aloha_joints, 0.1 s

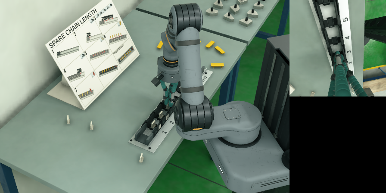R joints 5 91 27 121 -8 36 -2, 186 -328 34, 1 0 -100, -97 25 -1, 6. Torso joints 713. Base. Camera 639 940 1272, -20 -72 -67, -96 27 0
[0.094, 1.583, 0.476, 2.117, -0.146, 0.636, -0.034, 0.04, 0.713, 0.000, 0.000, 0.000]

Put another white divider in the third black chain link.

[0.093, 1.584, 0.478, 2.117, -0.145, 0.632, -0.032, 0.13, 0.713, 0.000, 0.000, 0.000]
